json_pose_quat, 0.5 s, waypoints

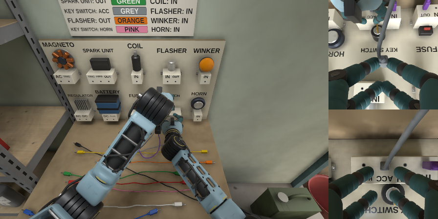R 667 -32 902, 95 0 -30, 0 100 0, 25, tips 19 -20 131, 19 22 131, -19 16 131, -19 -16 131. L 592 10 1065, 82 -5 -57, 7 100 0, 6, tips 19 11 130, 19 -11 130, -19 -6 130, -19 4 130. Base. Head 0 41. Camera 139 0 1420, 75 0 -66, 0 -100 0
{"right": {"position": [0.667, -0.032, 0.902], "rotation": [0.591, -0.002, 0.807, -0.001], "gripper": 0.025, "thumb": [0.019, -0.020, 0.131], "index": [0.019, 0.022, 0.131], "middle": [-0.019, 0.016, 0.131], "ring": [-0.019, -0.016, 0.131]}, "left": {"position": [0.592, 0.010, 1.065], "rotation": [0.463, 0.030, 0.886, -0.014], "gripper": 0.006, "thumb": [0.019, 0.011, 0.130], "index": [0.019, -0.011, 0.130], "middle": [-0.019, -0.006, 0.130], "ring": [-0.019, 0.004, 0.130]}, "base": [0.000, 0.000, 0.000], "head": [0.001, 0.714]}

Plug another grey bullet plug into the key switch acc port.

{"right": {"position": [0.585, -0.094, 0.937], "rotation": [0.455, 0.000, 0.891, -0.001], "gripper": 0.023, "thumb": [0.019, -0.020, 0.130], "index": [0.019, 0.020, 0.131], "middle": [-0.019, 0.020, 0.131], "ring": [-0.019, -0.019, 0.131]}, "left": {"position": [0.629, -0.012, 1.099], "rotation": [0.469, 0.002, 0.883, -0.001], "gripper": 0.000, "thumb": [0.019, -0.017, 0.113], "index": [0.019, 0.029, 0.099], "middle": [-0.019, 0.033, 0.097], "ring": [-0.019, -0.035, 0.095]}, "head": [0.003, 0.713]}
